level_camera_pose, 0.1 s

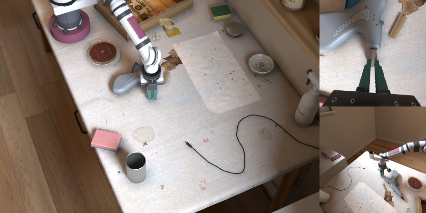R -29 1441 1106, 1 100 6, 100 -1 8, 10. Camera 1460, 0 81 59, 100 0 0
R493860527501600506600499508010

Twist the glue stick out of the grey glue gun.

R493860526509599505599490507000
